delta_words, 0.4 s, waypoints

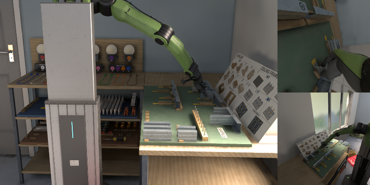R 408 530 1794, 61 79 -12, 2 14 99, 0, tips 14 40 124, 23 51 124, 4 50 125, -10 43 56. Base. Camera 579, 0 28 96, 100 0 0

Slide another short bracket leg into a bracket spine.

R right 11 tipaway 1 tipright 1t499522490i498491496m501491495r500500500 B500500500
